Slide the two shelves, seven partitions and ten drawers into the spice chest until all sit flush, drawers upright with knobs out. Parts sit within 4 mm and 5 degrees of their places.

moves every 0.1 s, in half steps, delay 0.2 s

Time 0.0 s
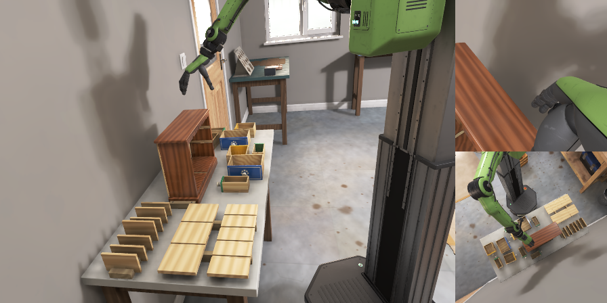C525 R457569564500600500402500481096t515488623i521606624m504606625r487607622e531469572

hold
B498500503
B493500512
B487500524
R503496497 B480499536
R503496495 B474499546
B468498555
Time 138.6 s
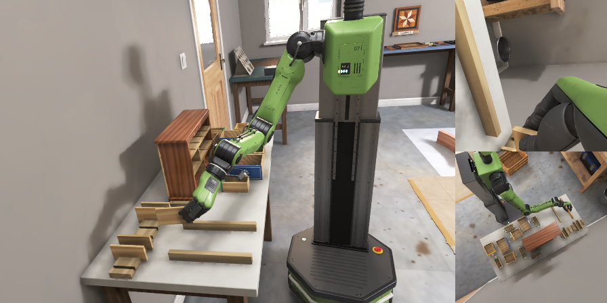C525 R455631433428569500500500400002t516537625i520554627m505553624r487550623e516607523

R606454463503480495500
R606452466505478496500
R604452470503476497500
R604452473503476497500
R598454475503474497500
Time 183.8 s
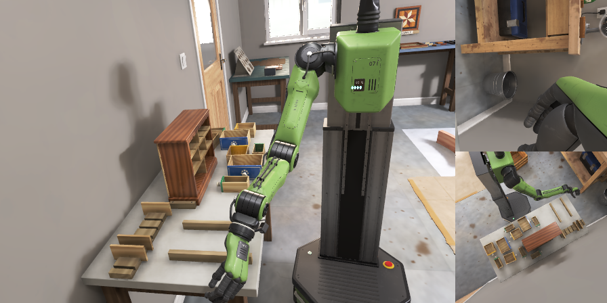C525 R470649383428568488521506403025t515527625i521566626m504567625r487568621e529612477

R445494547498514501500
R445492547498514501500
R448490547498514501500
R449488546498514501500
R449488546498514501500
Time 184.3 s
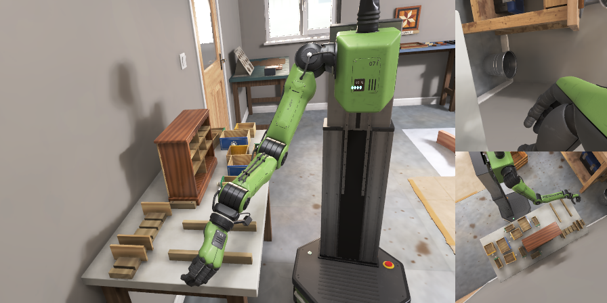C525 R455648396426568498508505400025t515527625i521566626m504567625r487568621e521612485

R449486546498514501500
R454484545497514503500
R455482543497514503500
R455482543497514503500
R457480542497512503500
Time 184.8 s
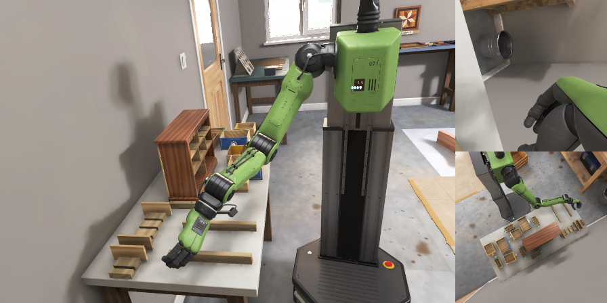C525 R442644408426567506495503400025t515527625i521566626m504567625r487568621e513611493

R459484538497510503500
R460498530497508503500
R461512518500506503500
R469516509
R478514505
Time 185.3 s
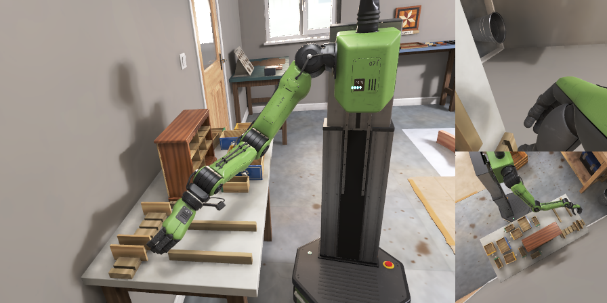C525 R431642418425566511486500401025t515527625i521566626m504567625r487568621e507609499

R490508503
R496502501
R500500500
hold
R500502500
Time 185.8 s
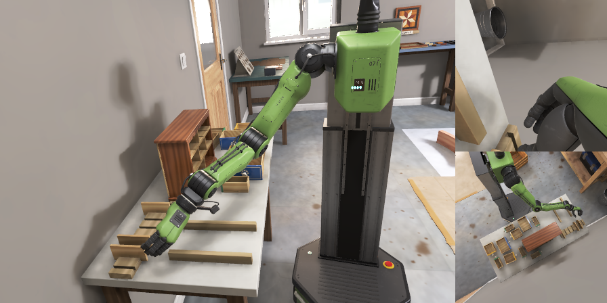C525 R427644419425565512485500401025t515527625i521566626m504567625r487568621e506607498

R489510506
R478520510500502500500
R472526513
R472528513498502501500
R473524511
R476522509
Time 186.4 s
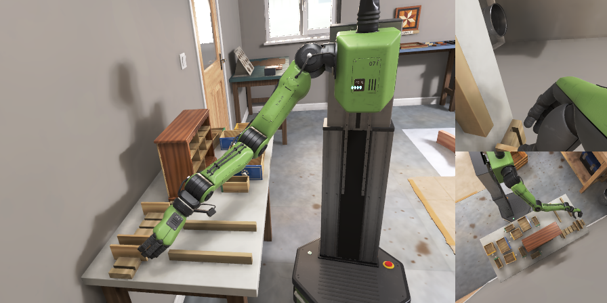C525 R423648421425565513484500401025t515527625i521566626m504567625r487568621e505606497

R478520508501500502500
R480518503
R481514502
R486512501
R491508502500500500500
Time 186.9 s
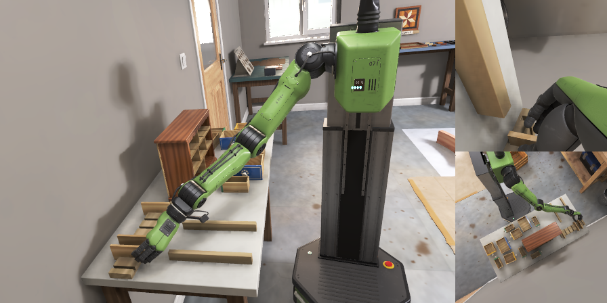C525 R416654424424564513483500401025t515527625i521566626m504567625r487568621e504603492

R498502501
hold
hold
Rt500506500i500495500m500496500r500496500
Ri500494500m500495500r500495500
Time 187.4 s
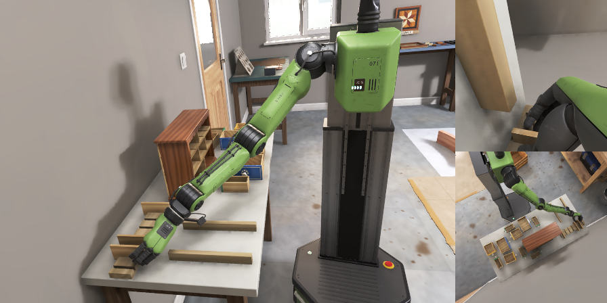C525 R415656424424564513483500402025t515527625i521566626m504567625r487568621e504601490

Rt500506500i500494500m500495500
Rt500506500i500494500m500495500r500495500
Rt500506500i500494500m500495500r500495500
Rt500506500i500493500m500495500r500495500
Rt500502500i500493500m500495500r500495500
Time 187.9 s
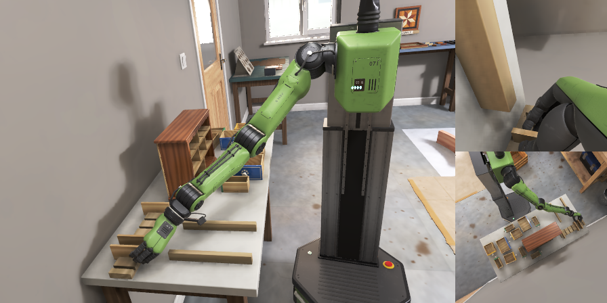C525 R415656424424564513483500402013t515533625i521560626m504561625r487562621e504601490

Rt500501499i500497499m500495500r500495500
Ri500498499m500495500r500495500
Rt500510497i499492497m500498499r500491500
Rt502524491i499488495m500497497
Rt504536484i498482492m501494496r501495498
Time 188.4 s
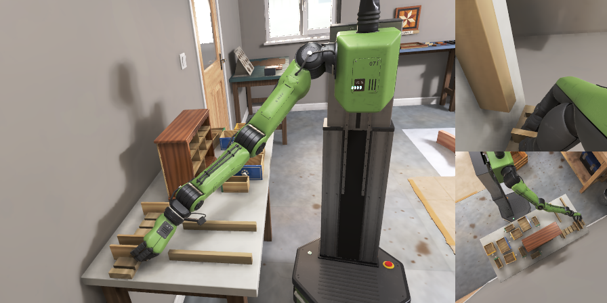C525 R415656424424564513483500402005t515533625i521553626m504554626r487554622e504601490

Rt505539481i498481491m501493496r502494497
Rr502493497
Rt504537482i496480490r501494497
Rt504536483i496479490
R500502500r502493497
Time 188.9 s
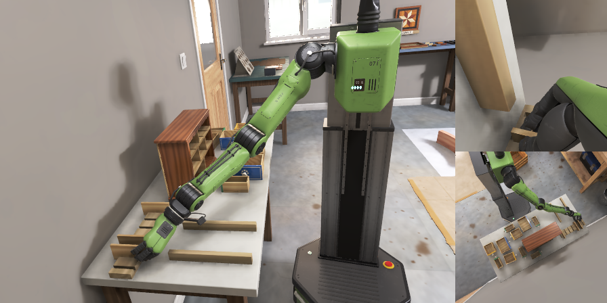C525 R414656424424564513483500402002t516535625i523552626m505552624r487551623e503601490

Rt505536483
hold
Rt504536483
hold
Rt503536483
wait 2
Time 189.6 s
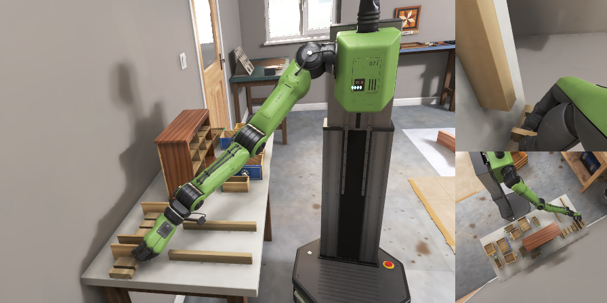C525 R414656424424564513483500401002t516535625i522553626m505552624r488551623e503601490

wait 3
R500498500
R500484500e500482500
R500466500e499462498
R500452500e499452498
R500452500e499454498
R500462500e499464498
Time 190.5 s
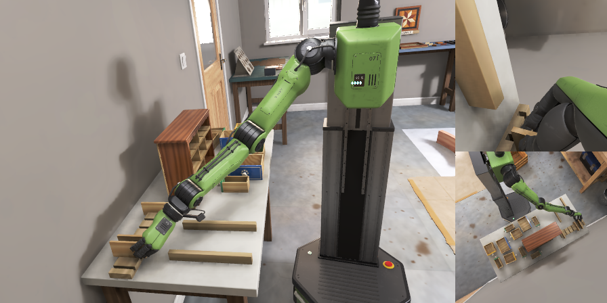C525 R414651424424564513483500402002t516536625i522553626m505552624r488551623e504597490

R498480501e500480500
Re500496500
R500500500
hold
hold
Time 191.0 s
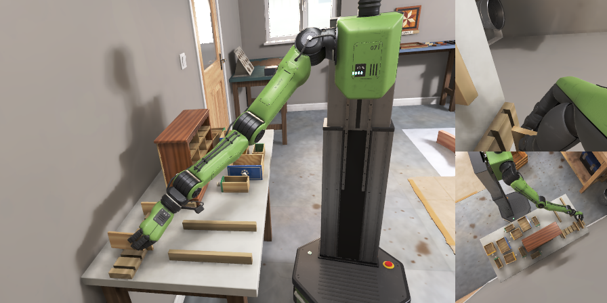C525 R414645424424564513483500402002t516536625i522553626m505552624r488550622e504590490

R515498483500498500500
R532496467502494499500
R550494447503490497500
R564490436505488496500
R576484426505486496500
R584482425505484496500
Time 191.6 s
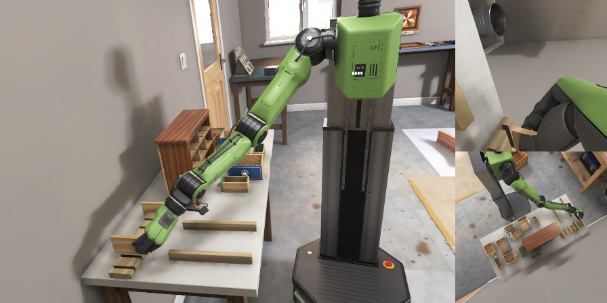C525 R421644417425565511487501401002t516536625i522553626m505552624r488550622e506591488

R589478426503484495500
R590474430503484495500
R591470432503482497500
R592468436503482497500
R596464441502482496500
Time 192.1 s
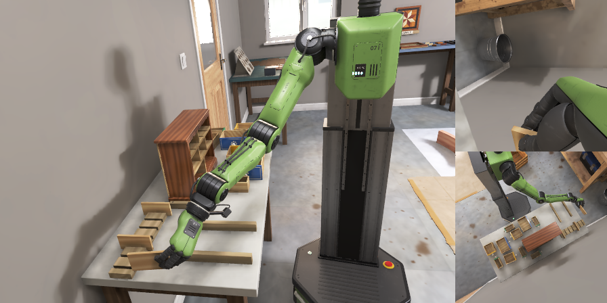C525 R443639397426568503501506400002t516536625i522553626m505552624r488550622e515595481

R597460445502482496500
R598458450502482496500
R598454452503482497500
R597450458502480499500
R599446464500480497500
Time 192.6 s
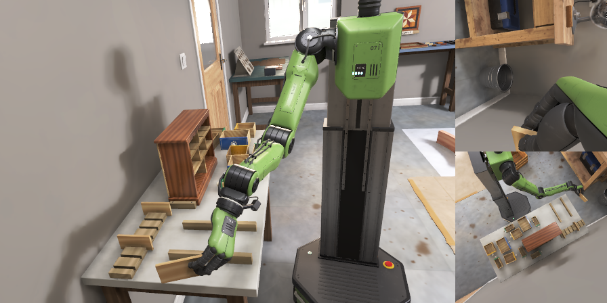C525 R468629381429570492519507402002t517536625i522553627m505552624r488550622e526598474

R599444470500480497500
R597440474500480497500
R595438480499480498500
R592438487499480498500
R585442494499482498500
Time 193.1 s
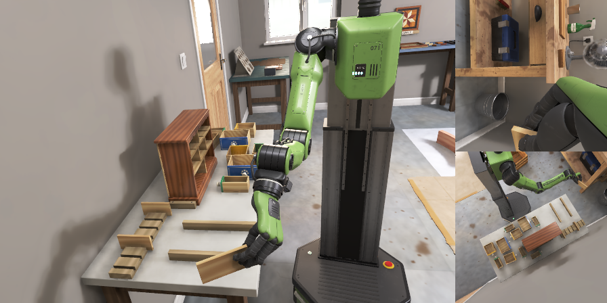C525 R495615371433571479537508407002t517536625i522553627m505552624r488550622e538599467

R577444497499482498500
R564454500499484498500
R552462501499488498500
R538472503500490500500
R528478503500492500500
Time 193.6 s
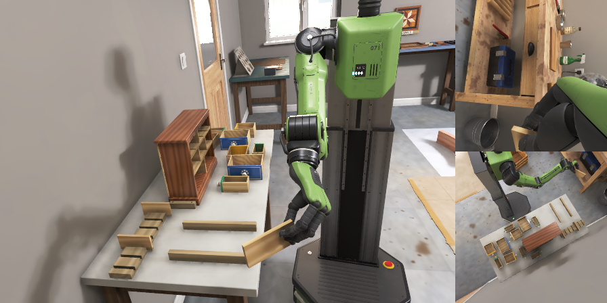C525 R517599369438571467552506415002t517536625i522553627m505552624r488550622e550598463

R514488502
hold
hold
R500500500
hold
B498500497
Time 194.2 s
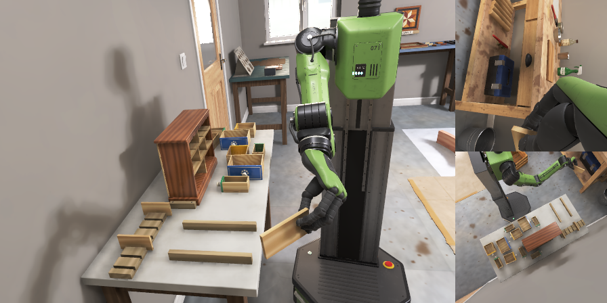C525 R523595369440571464557506418002t517536625i522553627m505552624r488550622e554597461

B491500488
B480500475
B470501463
R500492510 B462501453
B454502444
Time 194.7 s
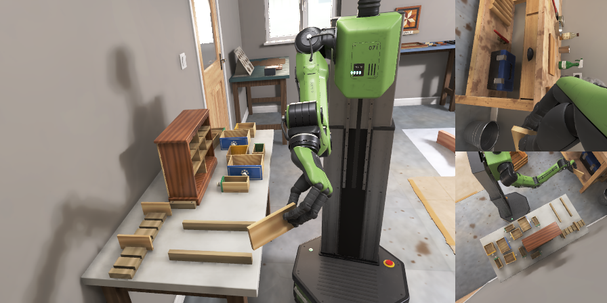C525 R516595378438572467552506415002t517536625i522553627m505552624r488550622e553597467

R501498502 B448503436
B444503429
R501498504 B441504426
B440504425
B442504427
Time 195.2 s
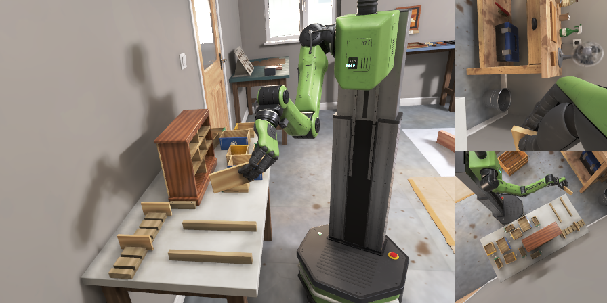C525 R497595429432571483531506405002t517536625i522553627m505552624r488550622e553597504

B445504431
B451503437
R499502498500500500500 B457502446
R497502497 B465502456
B474501467
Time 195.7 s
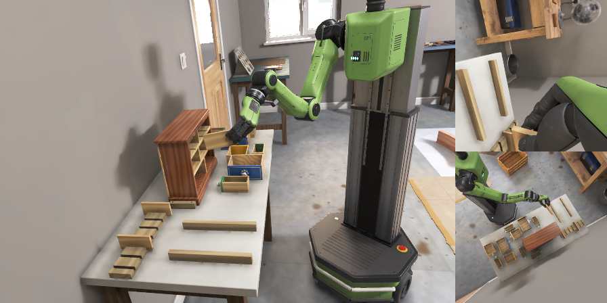C525 R491594488430571501505506400002t517536625i522553627m505552624r488550622e564597546

R497500497 B484501481
R498502494 B494501492
hold
R496504495
hold
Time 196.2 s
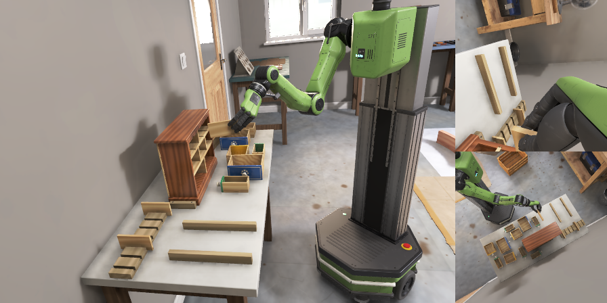C525 R493594506430571506497505400002t517536625i522553627m505552624r488550622e572597562

hold
hold
hold
hold
hold
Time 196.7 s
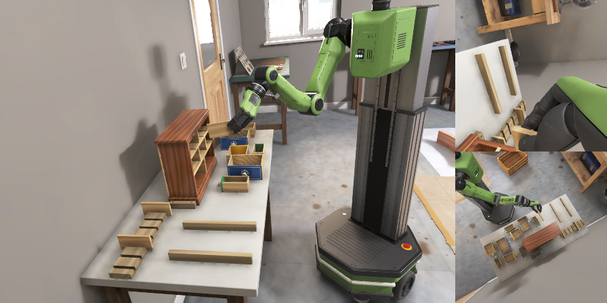C525 R492594506430571507496506400002t517536625i522553627m505552624r488550622e572597562

hold
hold
R500512500e500512500
R500528500e500528500
R500538500e500538500
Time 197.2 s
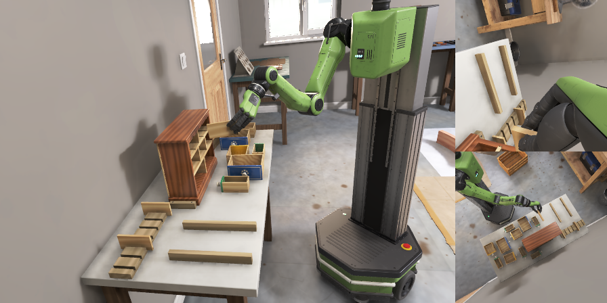C525 R492595506430571507496506400002t517536625i522553627m505552624r488550622e571597562

R500532500e499534498
R500522500e499524498
hold
hold
hold
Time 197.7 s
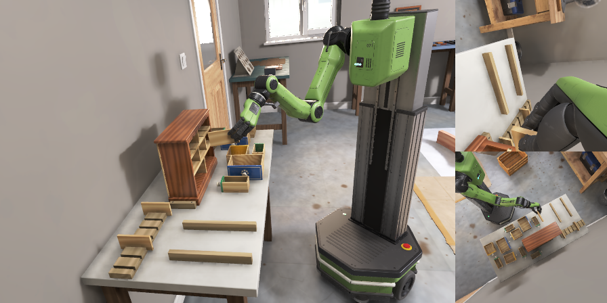C525 R492603506430571507496506400002t517536625i522553627m505552624r488550622e571605562

hold
R489508493
R478514489500502500500
R477514490
R481510492
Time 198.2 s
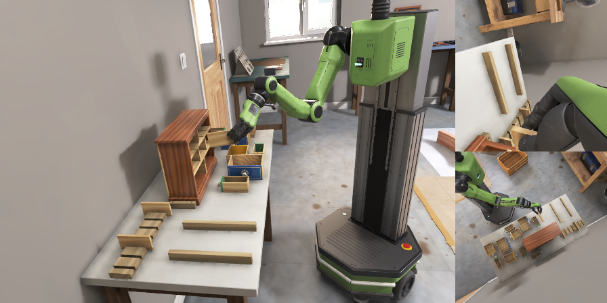C525 R490604506430571507496506400002t517536625i522553627m505552624r488550622e571605562

R489506496
R497502500500500500500
hold
hold
R491500502501500502500
R481500502
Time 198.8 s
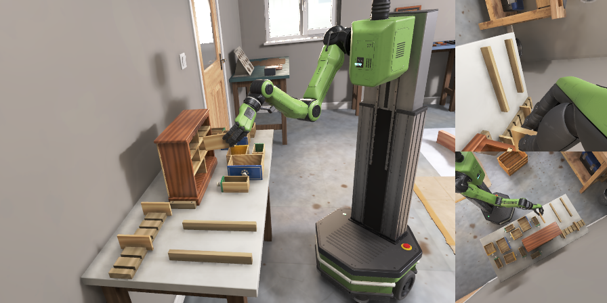C525 R487606504430571508495506400002t517536625i522553627m505552624r488550622e569604562

R475500504504502502500
R477500506
R478502505503502500500
R481500505501502502500
R487500503501500502500
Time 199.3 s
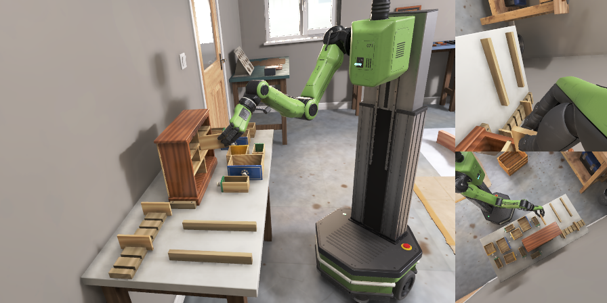C525 R481606505430570511493509401002t517536625i522553627m505552624r488550622e566602562

R496500501
hold
R501500502500500500500
hold
R500500500
R497500500
R493498498
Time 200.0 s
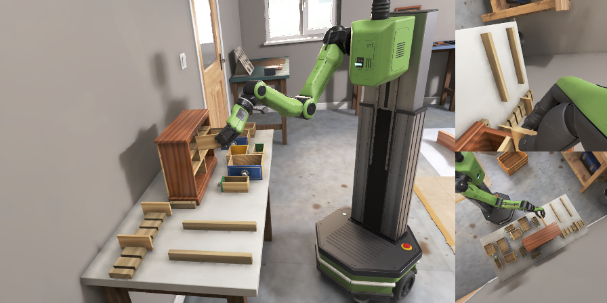C525 R479606506429570512493510401002t517536625i522553627m505552624r488550622e564600563

R492498499502502499500
R490496500
R490496500
R489498499
R490502500500502503500
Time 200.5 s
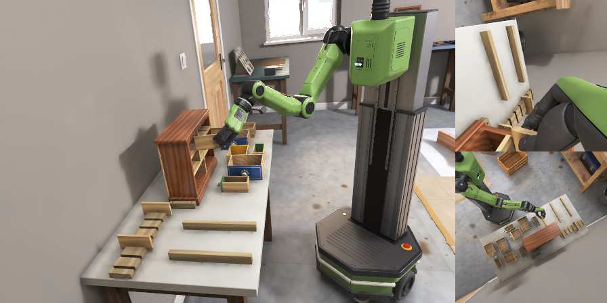C525 R477606506430570513492510401002t517536625i522553627m505552624r488550622e563599562

R490504503499500506500
R493508503501498507500
R494508505502498509500
R492506506502498506500
R490504503501500504500
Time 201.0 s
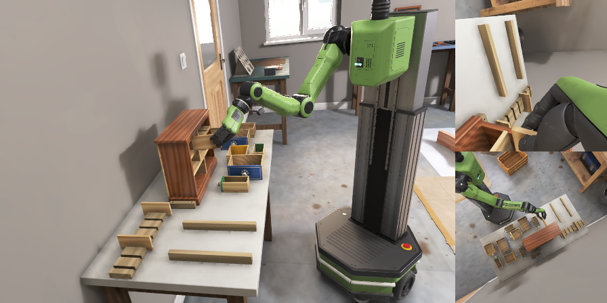C525 R475606506428568513492510401002t517536625i522553627m505552624r488550622e562599563

R488502502501500504500
R491502502
hold
R498500501
hold
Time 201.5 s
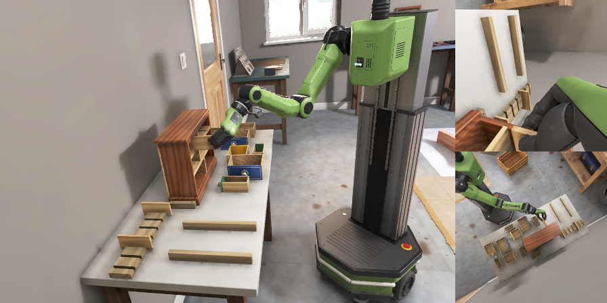C525 R472607507425565513492511401002t517536625i522553627m505552624r488550622e562599564

hold
R488500502501502502500
R474500503
R470500504501504502500
R470500504
R471500505500504500500
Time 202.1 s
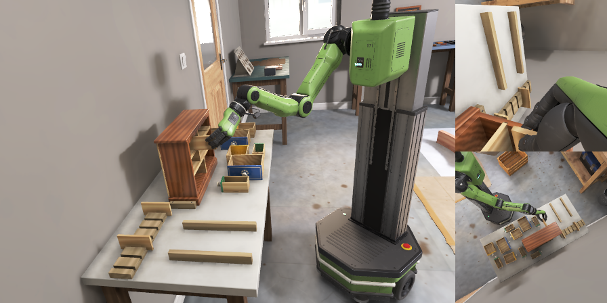C525 R469607508424564514491512401002t517536625i522553627m505552624r488550622e560598564

R474500506500504500500
R475498504
R477500506501504502500
R477498506
R481500505
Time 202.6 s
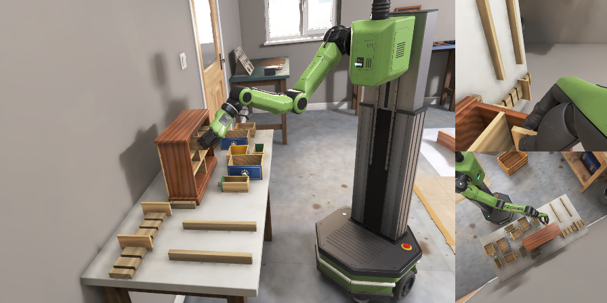C525 R462608509425564517488512401002t517536625i522553627m505552624r488550622e555593564

R488498504500502500500
hold
hold
Rt503527489i497483493m500495498r501495498
R500500500t501510497i499494498m500498499r500498499
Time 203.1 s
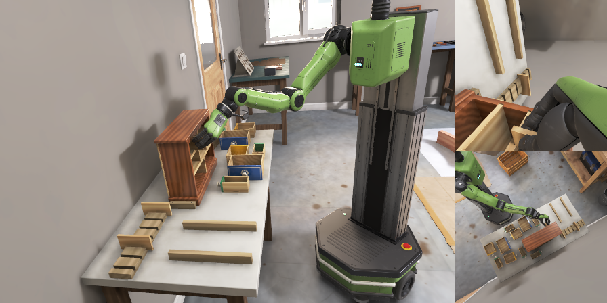C525 R458608509425563518486513402002t517536625i522553627m505552624r488550622e553590564

Rt500499500i501501500m500501500r500501500
Rt500498500i504502500m500502500r500502500
Rt499497500i501505501m500503500r500504500
R503500500t500496500i501504500m500504500r500504500
R514500499500498500500t499494499i500509499m500509500r500513500
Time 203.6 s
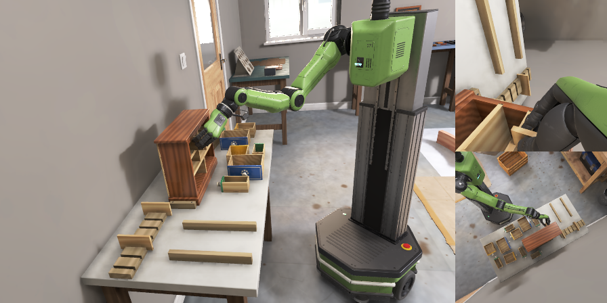C525 R458607509425563518486512402007t517534625i522556627m505554624r488552623e553590564

R530500496499498498500t499497499i499506498m500507500r500511500
R542500495496496498500m499505501r500507499
R543500496t499501500i499501500
R535508505
R522514518
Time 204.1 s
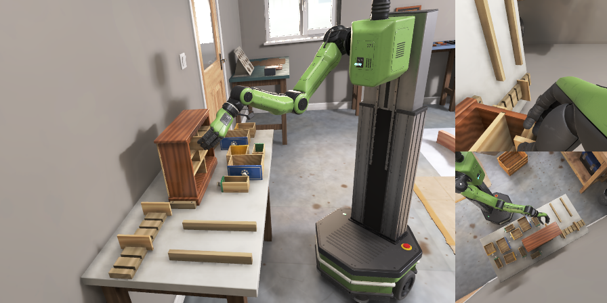C525 R465608508425564516488511401019t516529624i521564625m504563625r488564622e556594564

R512518521
R502514519503502500500
R490506513
R482502507501502502500
R477500503501502502500
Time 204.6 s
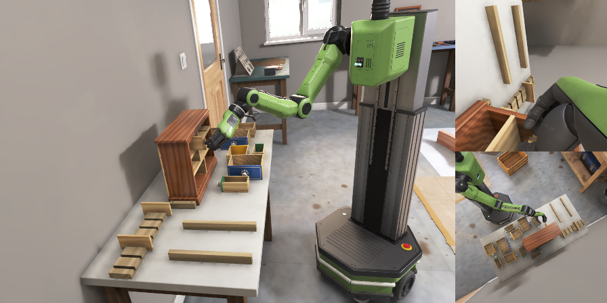C525 R469611512425564516488512401019t515530624i521564626m504563625r488564622e561601567

R474500503
R474500503501502502500
R475500504500502500500
R480498503500502500500
R481500502500502500500
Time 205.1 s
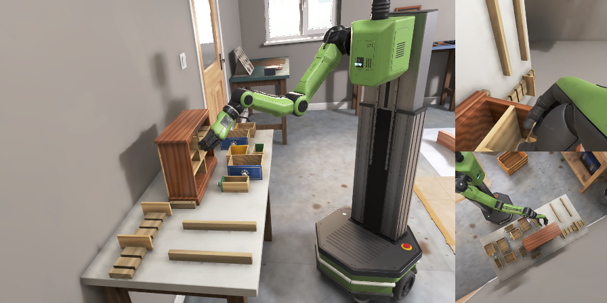C525 R462611514425563519486513402019t515530624i521564626m504563625r488564622e557597568

hold
hold
hold
R512500498500498500500
R527500496
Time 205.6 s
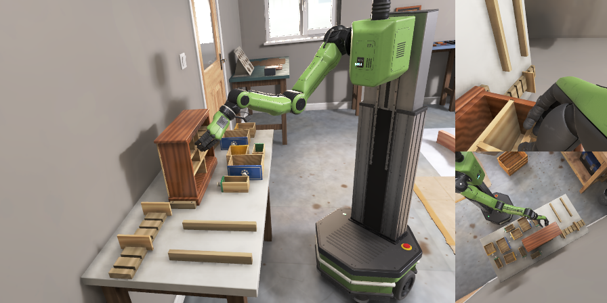C525 R460611514425563520485513402019t515530624i521564626m504563625r488563621e555595567

R539502494499496498500
R541500493499496498500
R535500495499498498500
R524500498499498498500
R512500498
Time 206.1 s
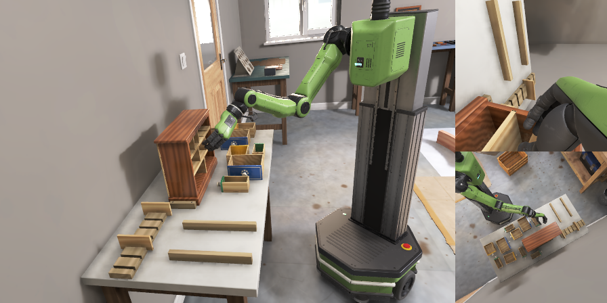C525 R468611513425564517488512401019t515530624i521564626m504563625r488564622e559599567

R504500499
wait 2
R500502500
R500510500e500510500
R500526500e500526500
R500542500e500540500
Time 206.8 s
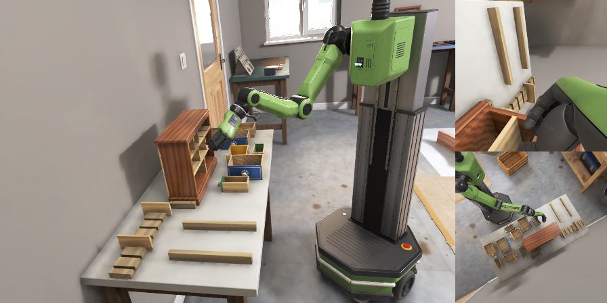C525 R470611512425564516489512401019t515530624i521564626m504563625r488564622e561601568

R499550498e501546502
R499548498e501546502
R500540500e500544500
R500524500e499532498
R500508500
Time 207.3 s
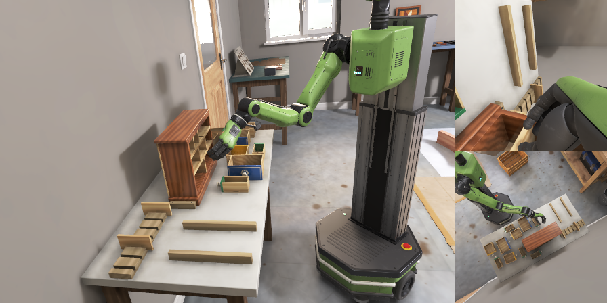C525 R470622512425564516489512401019t515530624i521564626m504563625r488564622e562611568

hold
hold
hold
hold
B502500502
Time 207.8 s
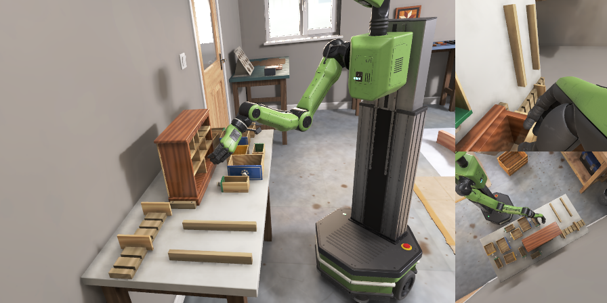C525 R470625512425564516489512401019t515530624i521564626m504563625r488564622e561615567

B509500511
B520500524
R498504494500500500500 B532501534
R497506493 B542501540
B550501550
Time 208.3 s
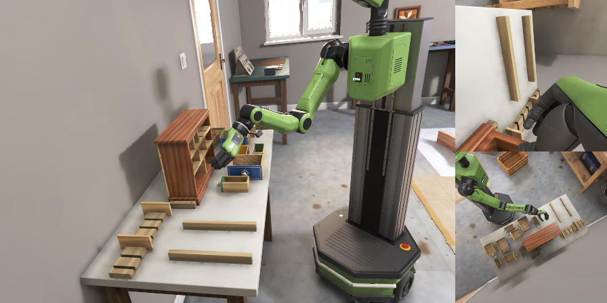C525 R471625496424564510496511401019t515530624i521564626m504563625r488564622e559615560

B555501558
R500500497 B557502565
B557502568
B555502565
B550501559
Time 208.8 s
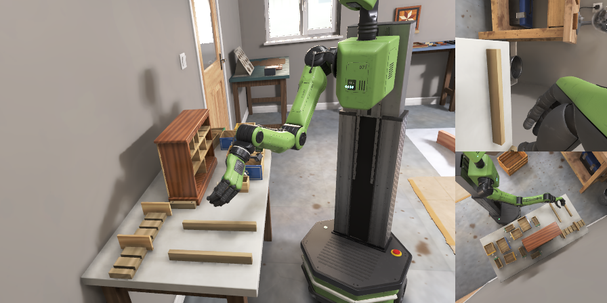C525 R473625437424564492519511402019t515530624i521564626m504563625r488564622e545615522

B542500551
B533500541
B522499529
R503496503 B510499514
R501496507
